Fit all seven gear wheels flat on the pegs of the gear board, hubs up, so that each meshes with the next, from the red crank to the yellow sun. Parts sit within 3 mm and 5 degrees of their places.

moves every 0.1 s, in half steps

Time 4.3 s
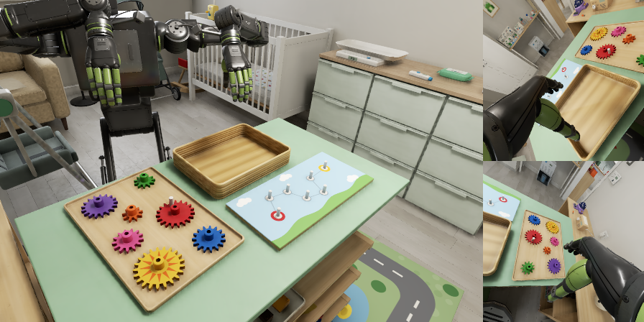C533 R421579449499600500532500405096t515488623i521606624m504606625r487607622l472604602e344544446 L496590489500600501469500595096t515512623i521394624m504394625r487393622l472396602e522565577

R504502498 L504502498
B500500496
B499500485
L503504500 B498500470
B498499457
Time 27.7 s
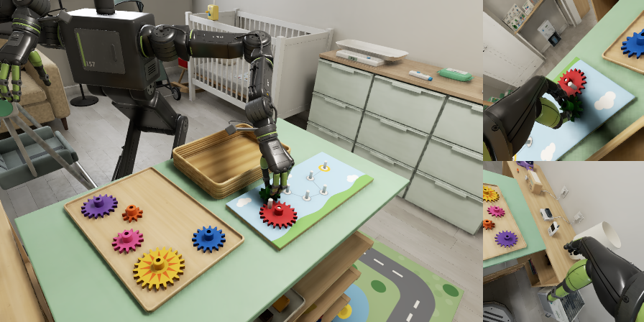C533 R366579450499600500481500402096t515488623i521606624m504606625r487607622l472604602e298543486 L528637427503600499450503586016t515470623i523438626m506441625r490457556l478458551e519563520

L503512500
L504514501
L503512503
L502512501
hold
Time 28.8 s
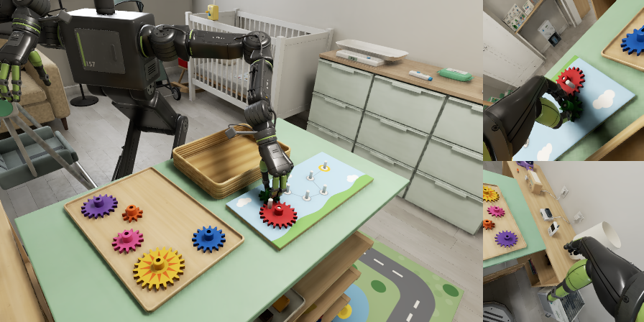C533 R366579450499600500481500402096t515488623i521606624m504606625r487607622l472604602e298543486 L528639427503600498450503586016t515470624i523438625m506441625r490457556l478458551e519564519

L504492501t500503500i500497500m500497500
L504480501t500505500i500495500m500495500
L502462501t500518500i500481500m500480500r500500503l500502504
L498446499t500518501i500480500m500478501r500501504l500501503
L483442483499502502500t500513500i500486499r500502507l501502506
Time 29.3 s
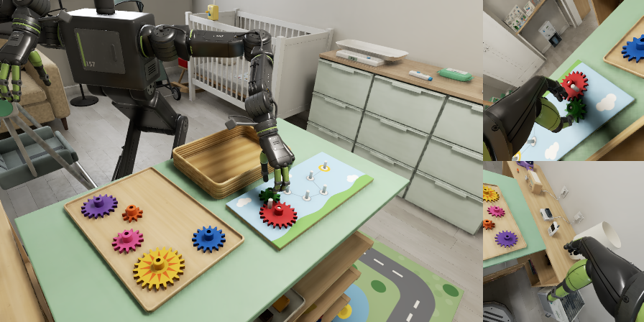C533 R366579450499600500481500402096t515488623i521606624m504606625r487607622l472604602e298543486 L527631427503600498450503586048t515485624i524421626m506423625r490458559l478459553e519562522

L465448464500504503500m500493500r500501504
L450468448502506501500i500499500r500499504l500500503
L441490440502504501500r500500502l500500502
L435500435502504501500r500500502l500500502
L435502435500506503500
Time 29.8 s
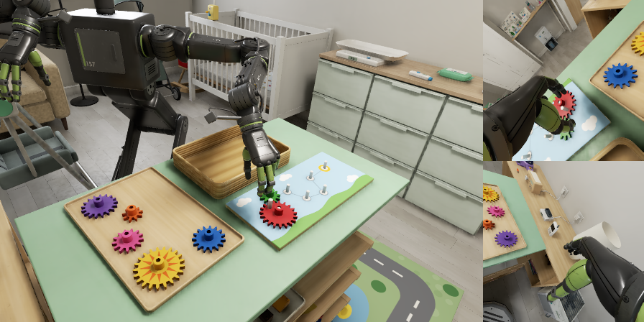C533 R366579450499600500481500402096t515488623i521606624m504606625r487607622l472604602e298543486 L513623412501600499453501588059t515490624i524416625m506416625r490459564l478460558e517568510

L436502436500506503500r500501501e475518431
L436502436r500501501e468514427
L435500435500504500500l501501501
L436508436502506501500
L442524444500506503500
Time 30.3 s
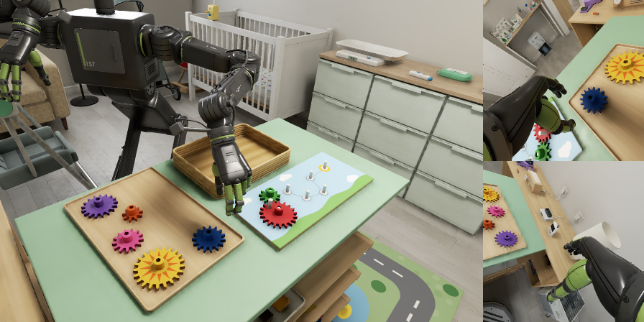C533 R366579450499600500481500402096t515488623i521606624m504606625r487607622l472604602e298543486 L494624394500600500458500591059t515490624i524416625m506416625r490460566l479461560e508573490

L453540454
L472548471
L489548488
L498534499
L502520501
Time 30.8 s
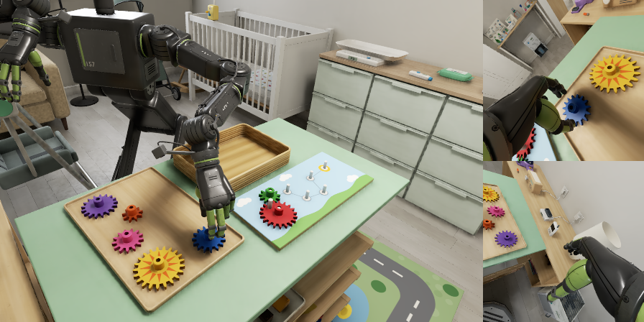C533 R366579450499600500481500402096t515488623i521606624m504606625r487607622l472604602e298543486 L486635387499600500459500591059t515490624i524416625m506416625r490460566l479461560e501578483

hold
hold
hold
hold
L503516500t500493501i500506500m500506500
L501530498t500487501i500512500m500512500
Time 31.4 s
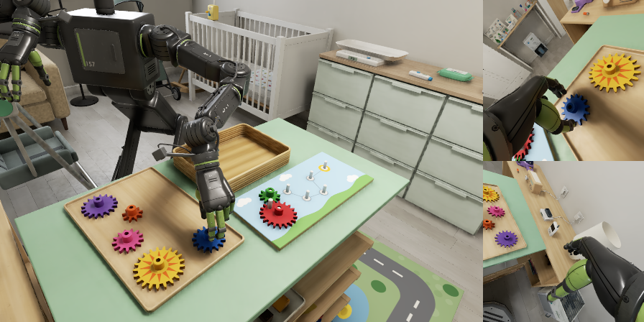C533 R366579450499600500481500402096t515488623i521606624m504606625r487607622l472604602e298543486 L486637387499600500459500591057t515489624i524417625m506417625r490460566l479461560e501579483

L501532498t500488500i500512500m500512500
L501524498t500489500i500512500m500512500
L503514500t500490500i500512500m500512500
Lt500490500i500511500m500511500
Lt500494500i500506500m500506500
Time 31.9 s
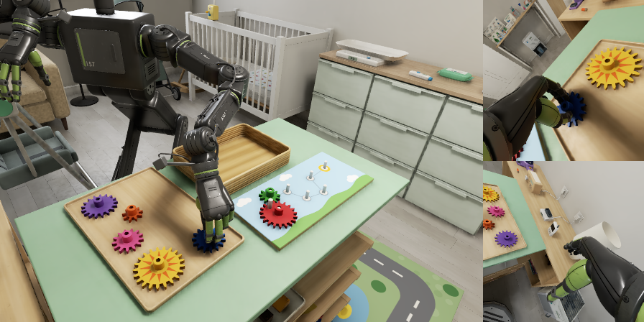C533 R366579450499600500481500402096t515488623i521606624m504606625r487607622l472604602e298543486 L486642387499600500459500591020t515472625i524437626m506437626r490460566l479461560e500580482

Lt500500499m500501500
Lt501492497i499504498m500504498r500500499l500499499
Lt502483494i498508497m499508496r500500497l500500497
Lt503477492i498511496m499511495
Lt502479493r500500497l501500497
